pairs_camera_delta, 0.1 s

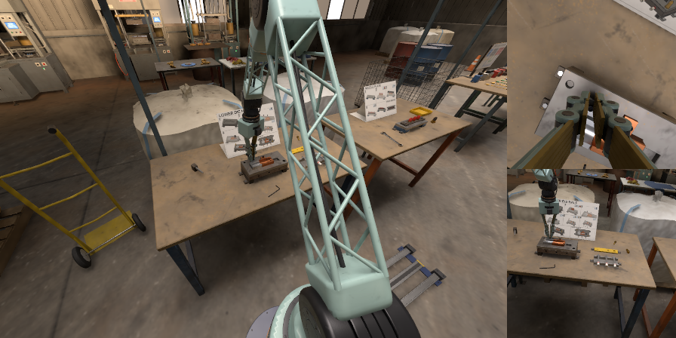R -12 -74 1072, 0 75 66, 71 -47 53, 7. Base. Camera 775, 0 -75 -67

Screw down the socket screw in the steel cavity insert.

position x=+4 y=-1 z=+2 rotation rx=+0.0 ry=+16.3 rz=+14.6 grip=-7 | base forward=+0 left=+0 turn_left=+0.0
